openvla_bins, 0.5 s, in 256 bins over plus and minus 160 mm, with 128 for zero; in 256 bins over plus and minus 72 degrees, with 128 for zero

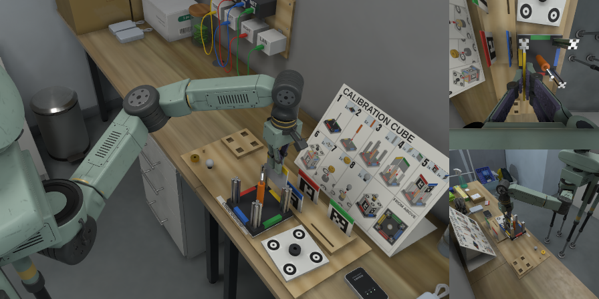R 143 40 1141, -1 73 68, -85 35 -39, 3. Base. Camera 985, 1 -73 -68

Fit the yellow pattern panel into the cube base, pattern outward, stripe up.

128 158 156 128 128 128 0 128 128 128
